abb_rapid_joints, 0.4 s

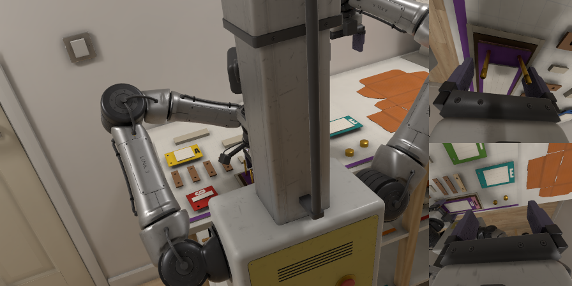R joints 164 49 -133 89 -48 111 -150, 402 -372 273, 0 0 -100, 0 -100 0, 94. L joints 133 9 -102 122 127 -67 10, 290 -43 34, 0 0 -100, 100 0 0, 94. Torso joints 87. Base. Camera -511 232 684, 83 -17 -53, -30 -94 -16
T_ROB_R: MoveAbsJ [163.9,48.9,-132.9,89.2,-48.0,110.5,-149.8], vmax, fine, tool0;
T_ROB_R: g_MoveTo 94.0;
T_ROB_L: MoveAbsJ [133.1,9.2,-101.9,121.5,126.8,-67.1,9.9], vmax, fine, tool0;
T_ROB_L: g_MoveTo 94.0;
Set_torso [86.9];
Set_base [0.0,0.0,0.0];

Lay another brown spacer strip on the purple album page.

T_ROB_R: MoveAbsJ [163.9,48.9,-132.9,89.1,-48.0,110.6,-149.9], vmax, fine, tool0;
T_ROB_L: MoveAbsJ [136.7,11.3,-96.9,116.0,133.6,-74.9,5.6], vmax, fine, tool0;
